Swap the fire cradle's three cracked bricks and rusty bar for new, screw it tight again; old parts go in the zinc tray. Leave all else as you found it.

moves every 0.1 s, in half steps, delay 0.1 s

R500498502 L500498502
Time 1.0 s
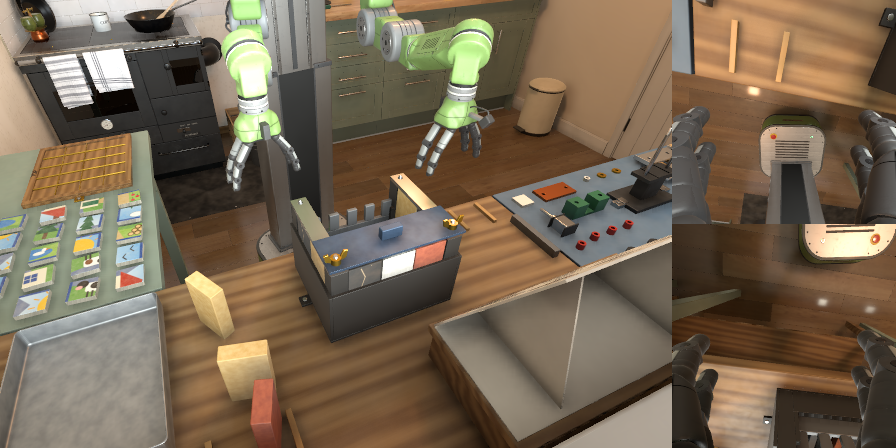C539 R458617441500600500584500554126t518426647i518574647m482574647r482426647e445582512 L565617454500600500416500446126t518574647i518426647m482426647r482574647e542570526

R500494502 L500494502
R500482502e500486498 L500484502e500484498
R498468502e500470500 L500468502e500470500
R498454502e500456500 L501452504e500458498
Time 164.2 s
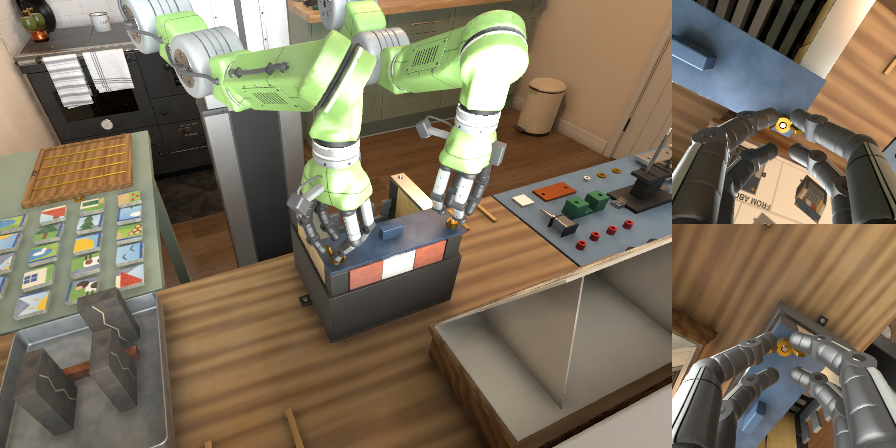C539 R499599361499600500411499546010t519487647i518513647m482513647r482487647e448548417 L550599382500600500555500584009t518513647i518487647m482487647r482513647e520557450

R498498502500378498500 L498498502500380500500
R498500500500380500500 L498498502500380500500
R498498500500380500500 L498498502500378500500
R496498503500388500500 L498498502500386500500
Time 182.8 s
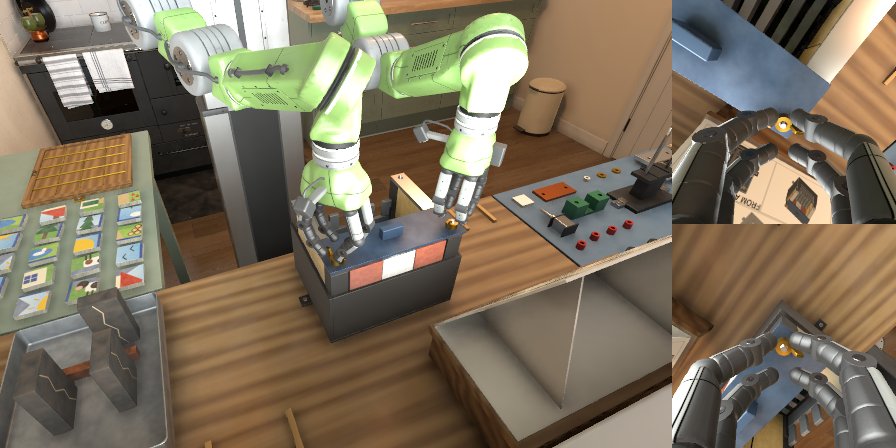C539 R499600361499600499407499536010t518487646i518513647m482512646r482487647e447547417 L550600382500600500546500589009t518513647i518487647m482487647r482512646e521560450

R498498500500380500500 L498498502500380500500
R498498500500378498500 L498498502500380500500
R498500502500386500500 L498500502500388500500
R496516503500426500500 L498514502500426500500
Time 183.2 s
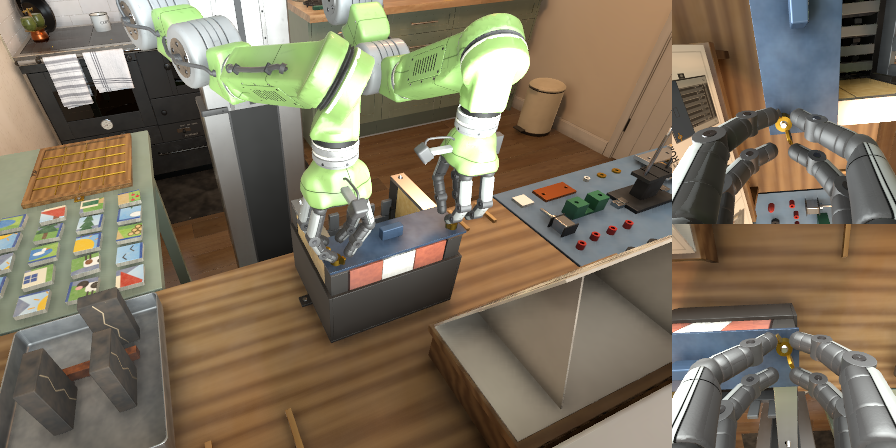C539 R499599361500600499412499453010t518487646i518513647m482512646r482487647e446544418 L550600382500600500463500593009t518513647i518487647m482487647r482512646e521562449

R498528502 L498528502500470500500
R496524503 L498522502
hold
hold
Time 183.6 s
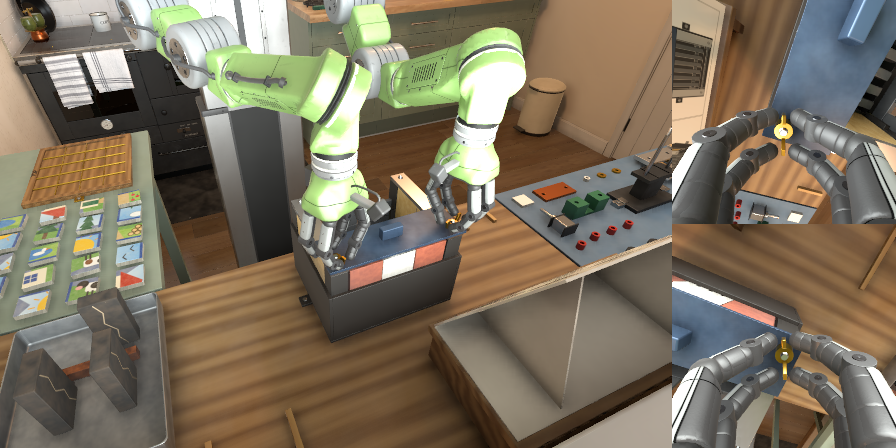C539 R499604361500600499432499427010t518487646i518513647m482512646r482487647e446545418 L550604382499600500435499576009t518513647i518487647m482487647r482512646e521564450

R498498502 L496498503
R498498502500508500500t500502500i500497500m500498500r500503500 L496498503500508500500t500497500i500503500m500503500r500498500
R498498502500548500500t500505500i500495500m500496500r500505500 L496498503500548500500t500495500i500506500m500505500r500496500
R498498500500592500500i500495500r500505500 L498498502500592500500t500495500m500505500r500496500
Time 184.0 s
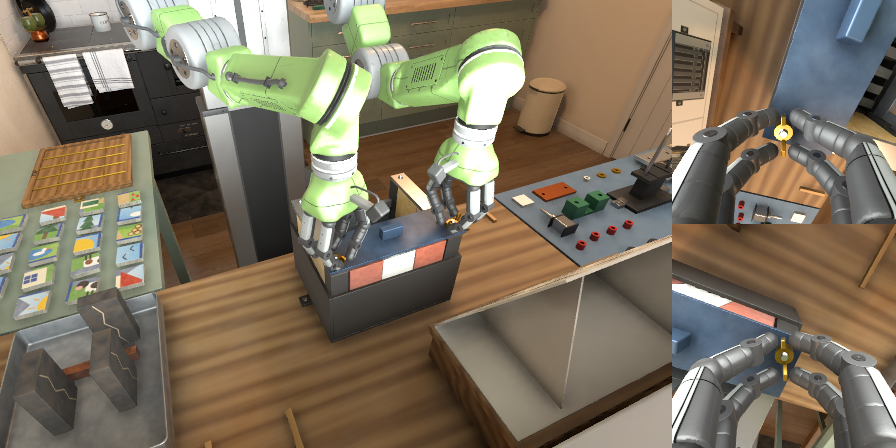C539 R499604361500600499428499431008t518488646i518512647m482512646r482488647e446545418 L550604382499600500439499579007t518511647i518488647m482488647r482512646e521564450

R498498500500616500500t500499500i500495500m500501500r500505500 L498500502500618500500t500495500i500501499m500505500r500501500
R498500502500622500500t500499500i500495500r500505500 L498500502500622500500t500496500m500505500r500501500
R498500502500624500500t500512494i500485492m500484492r500515492 L496498503500624500500t500490495i500520491m500516492r500483492
R498500502500622500500t500525487i500471480m500467481r500529480 L496498503500622500500t500480487i500537478m500530480r500465479
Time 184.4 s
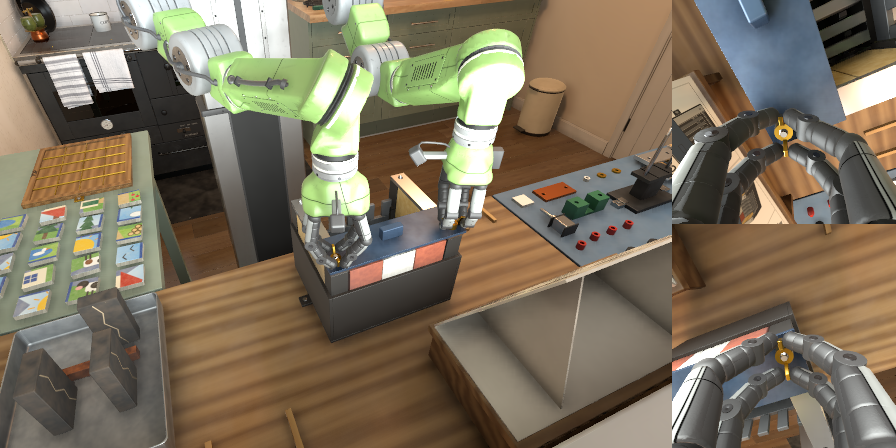C539 R499604361499600500400499505002t518488647i518506647m482513647r482494647e447548418 L550604382500600500515500599002t518506647i518488647m482494647r482512647e521563450

R498498502498622500500t500533479i500462468m500457469r500537469 L498498502500622500500t500473480i500546465m500539468r500456467
R496496503498622500500t500530481i500462470m500459471r500537471 L499498504500622500500t500473481i500543468m500538470r500459470
R496496503500622500500 L499496504498624500500
R498496502500622498500 L498496502498624500500
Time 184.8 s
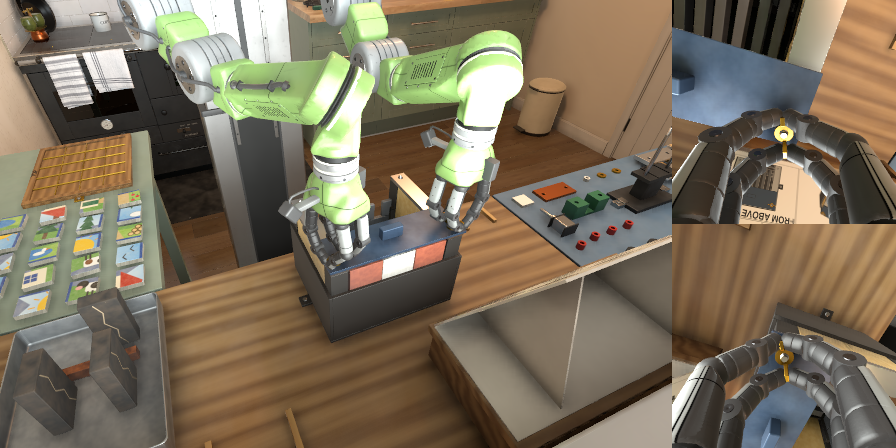C539 R499604361499600500439499579000t518492646i518505645m482509645r482496645e447551417 L550604382500600501585500552000t518505645i518492646m482495645r482508646e520562451

R498496502500624500500 L498496502500622500500
R498496502500624500500 L496496503500622498500
R498496502500622500500 L498496502500622498500
R498496502500622500500 L498496502500624500500
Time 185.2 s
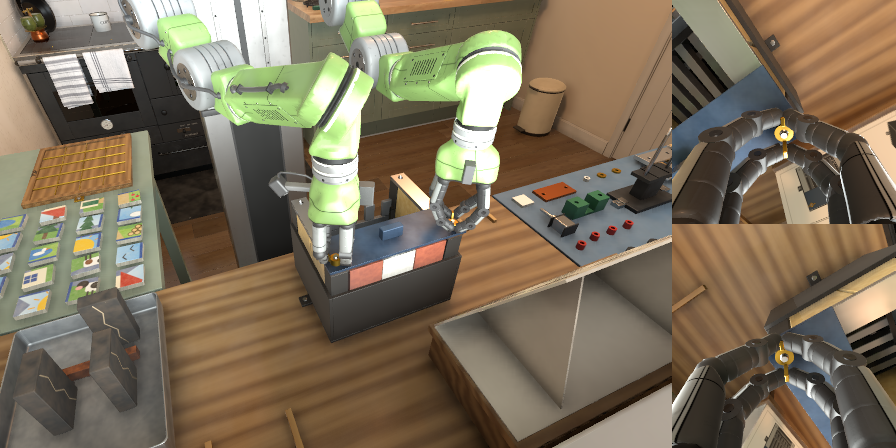C539 R499604361499600501521499598000t518492646i518505645m482509645r482496645e447554417 L550604382500600500595500468000t518505645i518492646m482495645r482508646e520560451

R498496502500622500500 L498496502500624500500
R498496502500624500500 L498496502498622500500e500478502
R498496502500624500500 L499496504498622500500
R498496502500622500500 L499496504500622500500
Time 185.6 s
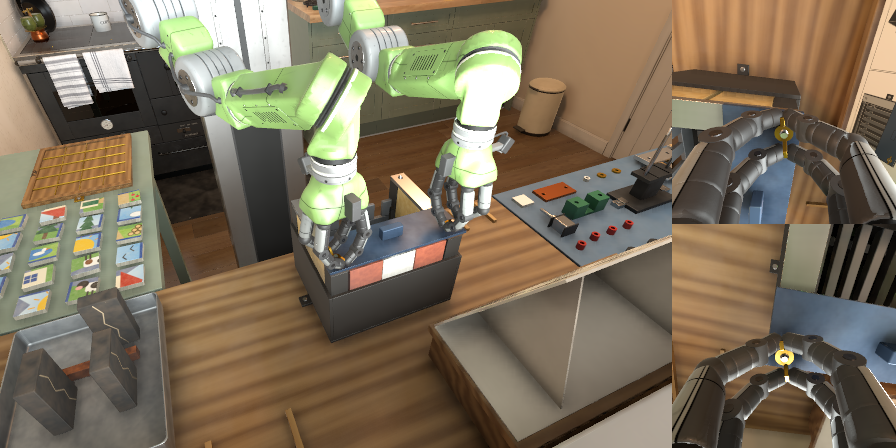C539 R499604361500600501589499546000t518492646i518505645m482509645r482496645e447556416 L550604382500600500537500407000t518505645i518492646m482495645r482509646e520557452

R498496502500622500500 L498496502500624500500
R498496502498624500500 L498496502500624500500
R498496502498624500500 L498496502498624500500
R498496502500614500500 L498496502498614500500
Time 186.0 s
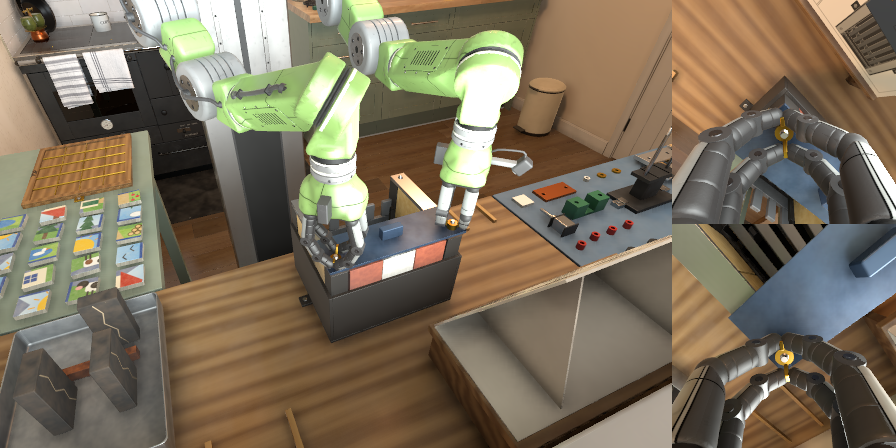C539 R499605361500600500593500463000t518492646i518505645m482509645r482496645e447558416 L550604382500600500453500412000t518505645i518492646m482496645r482509646e519553452

R500496502500574500500 L498496502500574500500
R498496502500532500500r500536472 L498496502500532500500
hold
hold
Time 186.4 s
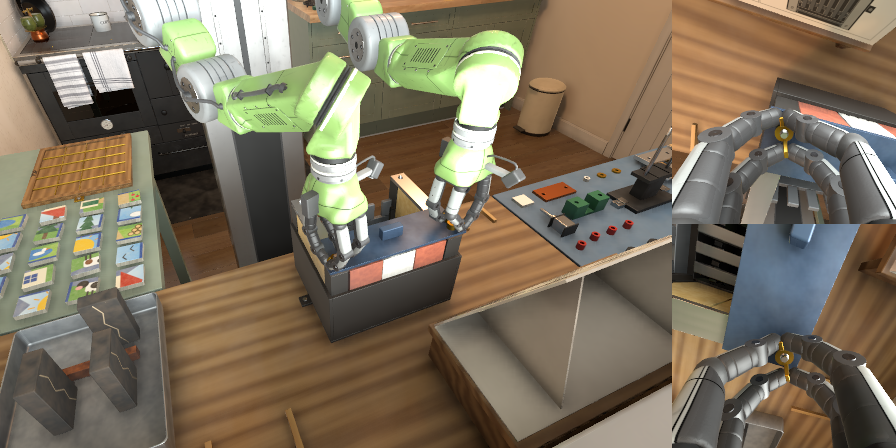C539 R499605361500600500568500427000t518491646i518504645m482510645r482496645e447559416 L550605382500600500420500440000t519504645i518491646m482496645r482509646e519551453

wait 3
L498494502
hold
hold
R498496502500534500500
R498496502500562500500t501530480i500463472m500459471r500535473
R498496502500552500500
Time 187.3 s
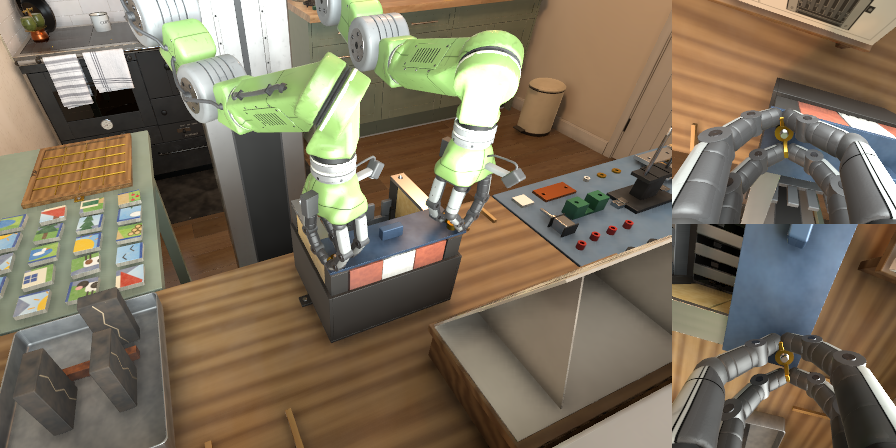C539 R499605361500600500563500422000t518491646i518504645m482510645r482497645e447559416 L550604382500600500420500440000t519504645i518491646m482496645r482509646e519551453

Lt500475483m500536472r500459469
hold
R498496502498504498500t501532480i500465473m500458470r500534474
hold
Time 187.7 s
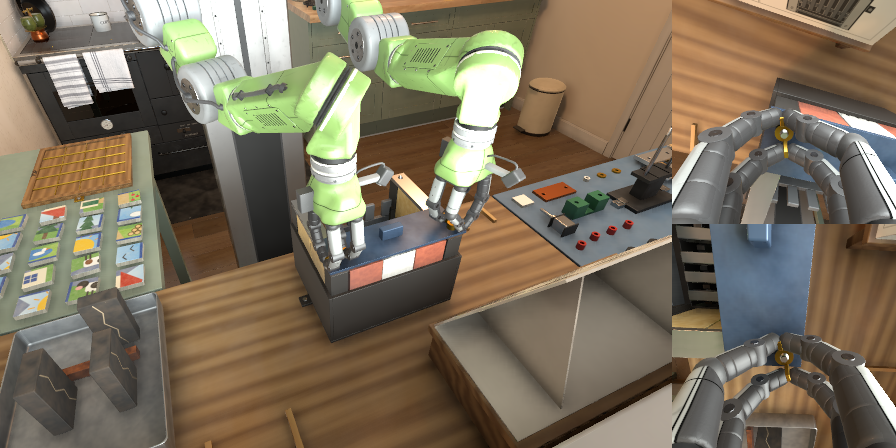C539 R499605361500600500545500411000t518490646i518503645m482510646r482497644e447559416 L550604382500600500420500440000t519504645i518491646m482496645r482509646e519551453

R498496502500504500500
hold
hold
R498494502t501525486i500472481m500466479r500527482 Lt500480488i500534478m500529480r500466478
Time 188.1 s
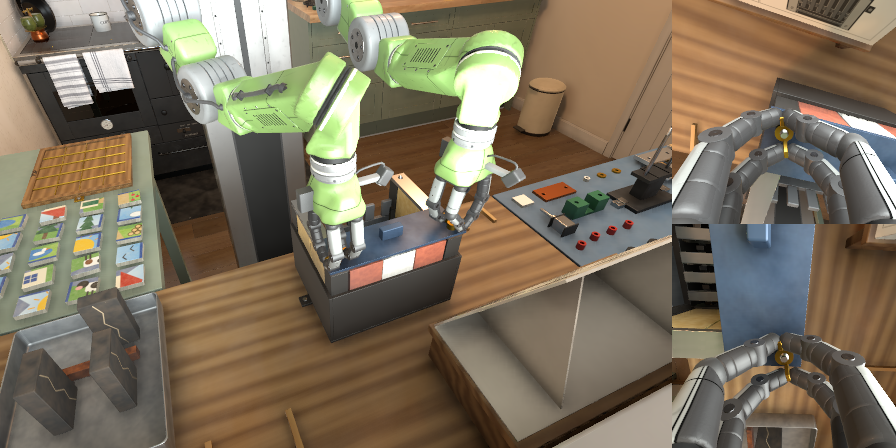C539 R499605361500600500545500411000t518490646i518503645m482510646r482497645e447560416 L550604382500600500420500440000t519504645i518491646m482496645r482509646e519551453

Rt500509496i500490495m500487495r500510495 L498492502t500493497i500513495m500511495r500487495
R498492502t500499500i500501500m500500501r500499500 L498490502t500501500i500500501m500499500r500500501
R498484502t500499500i500501500m500501500 L498484502t500501500i500499500m500499500r500501500
R498458502t500499499i500501499m500501499r500499499 L499458504t500502499i500499499m500499499r500501499
R490432504t500499499i500502499m500501498r500499499 L502432510t500502499i500499498m500498499r500501498
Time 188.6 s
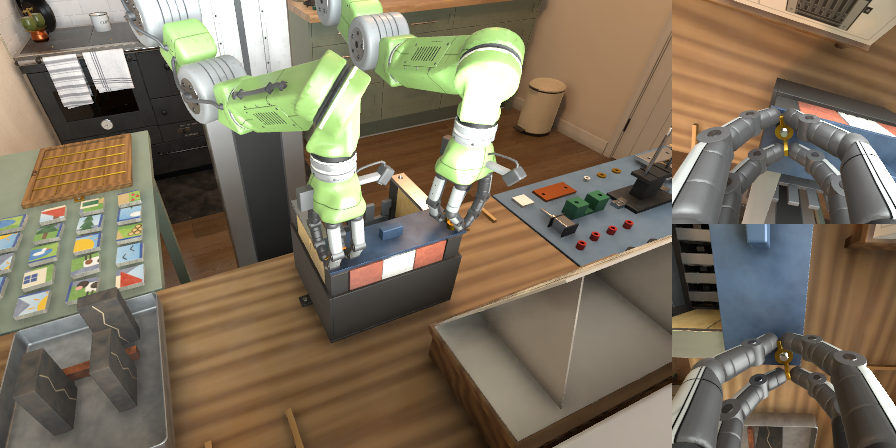C539 R499603361500600500544500410002t518487647i518505645m482513647r482495645e447559416 L550603382500600500420500440002t519506646i518489648m482494646r482512648e519551453

R459426510t500495499i500508500m500505499r500492500e484472502 L518426536t500506500i500495499m500493500r500505499
R424436520t500489501i500516502m500511501r500484502e457468521 L536438565t500512501i500490500m500486501r500511500
R399454526t500485501i500520502m500516501r500480502e435468536 L548454588t500517501i500485500m500482501r500515500
R389468527t500484501i500521502m500517501r500479502e430470545 L554468597t500519501i500483500m500480501r500518501
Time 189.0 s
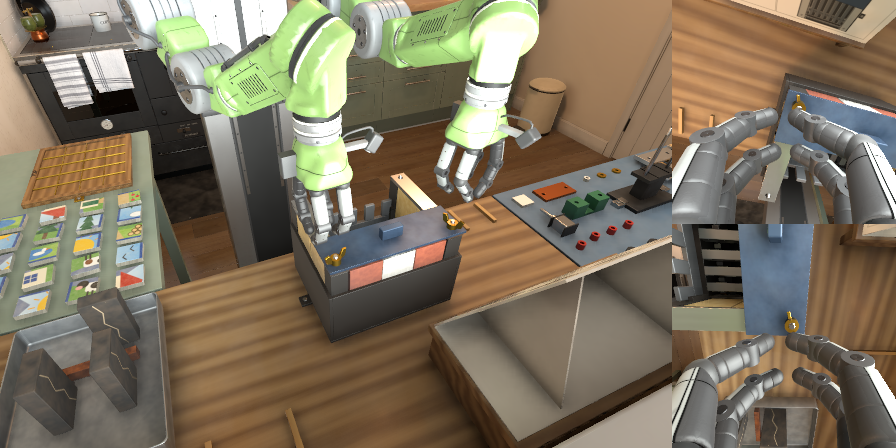C539 R494592362501600500544499410009t518484646i518509645m482515646r482491645e444554418 L553591386500600499420499441008t519511645i518487646m482490645r482514646e520545456

R400484524t500490500i500514500m500511500e438474542 L550482587t500514501i500486500m500485501r500513501e505482546
R422490518i500508500e453476534 L541490567i500492500m500491500
R455496509m500502500e474484518 L524498537
Re491492505 L508500513m500498500
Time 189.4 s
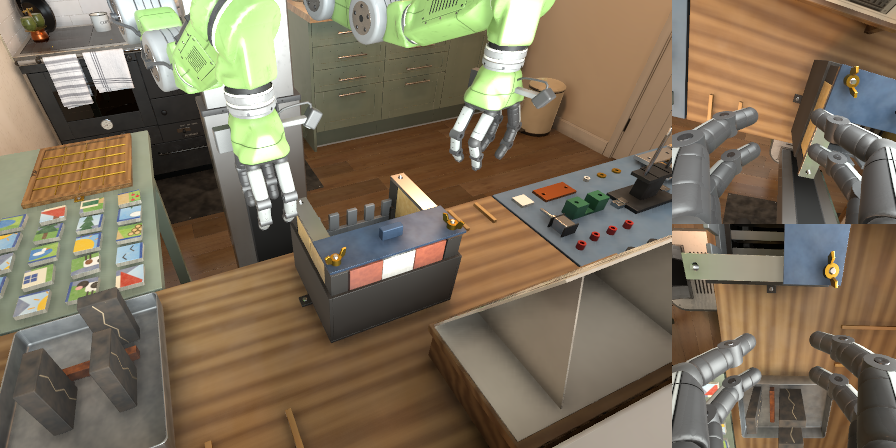C539 R473585367502600499543499410048t518468647i518531647m482532647r482469647e431549427 L564585405500600499420499441047t519532647i518468646m482469647r482532647e521542467

Lt500501500
L498500500
hold
hold
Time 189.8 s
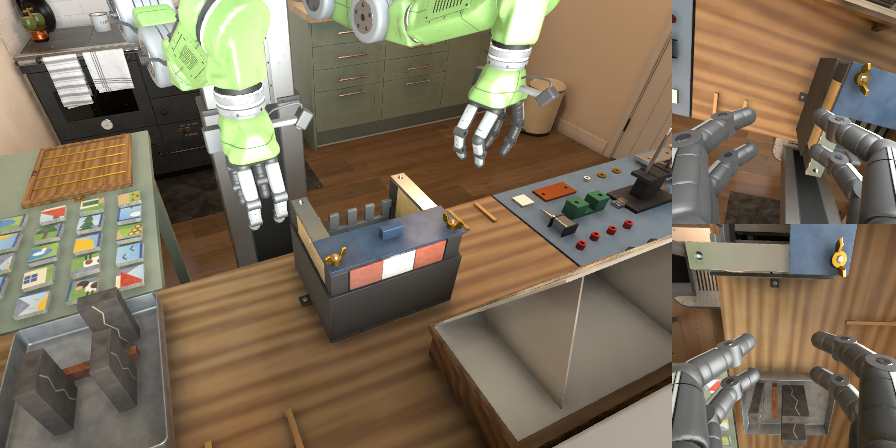C539 R471585367501600500543500410049t518467647i518532647m482533647r482468647e430548428 L565585406500600500420500441049t519533647i518467646m482467647r482533647e521542467

R495498507 L497498505
L497500505
R496500503
hold
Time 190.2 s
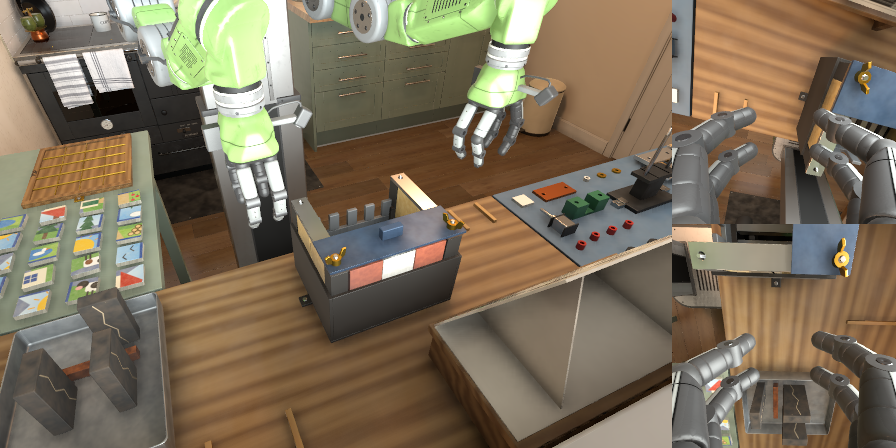C539 R470585368501600500543500410049t518467647i518532647m482533647r482468647e429548428 L565585407500600500420500441050t519533647i518467646m482467647r482533647e521542468

R498500502
hold
hold
hold
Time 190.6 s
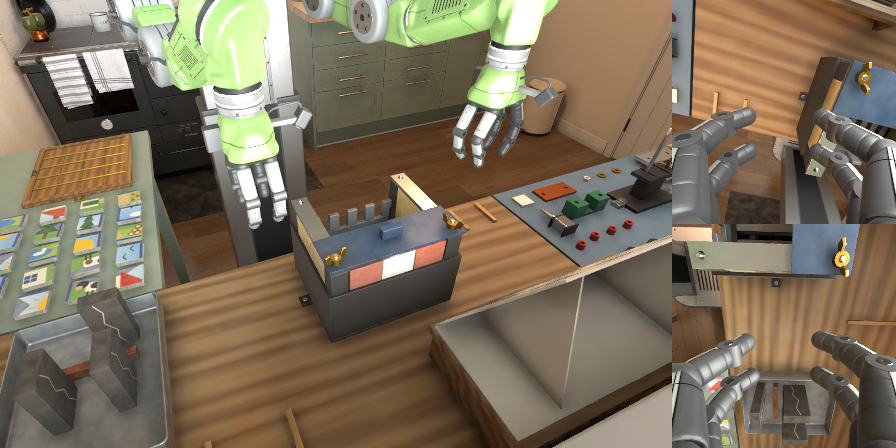C539 R470585368501600500543500410049t518467647i518532647m482533647r482468647e429548428 L565585407500600500420500441050t519533647i518467646m482467647r482533647e521542468

hold
hold
hold
hold
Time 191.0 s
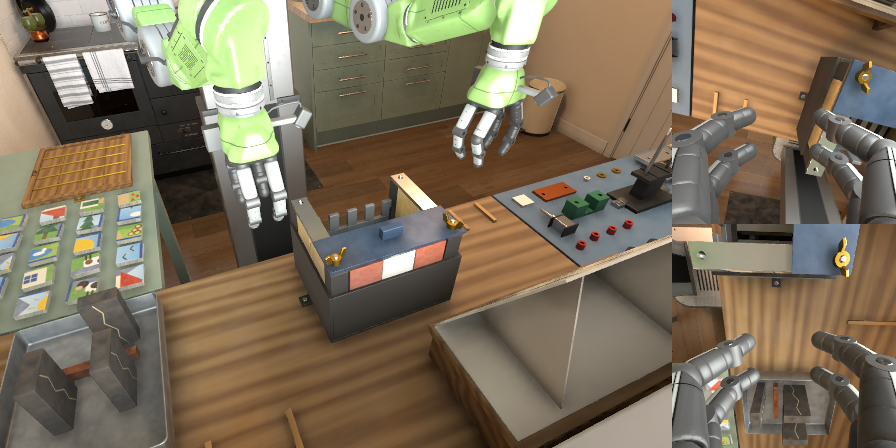C539 R470585368501600500543500410049t518467647i518532647m482533647r482468647e429548428 L565585407500600500420500441050t519533647i518467646m482467647r482533647e521542468

hold
hold
hold
hold
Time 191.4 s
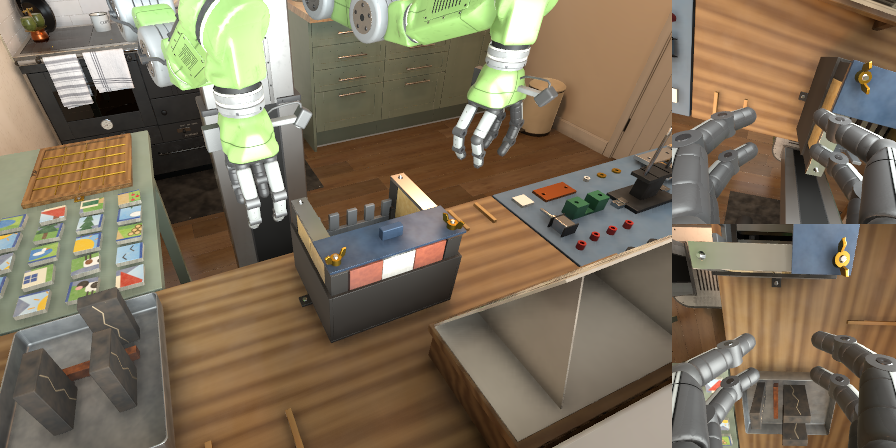C539 R470585368501600500543500410049t518467647i518532647m482533647r482468647e429548428 L565585407500600500420500441050t519533647i518467646m482467647r482533647e521542468

done
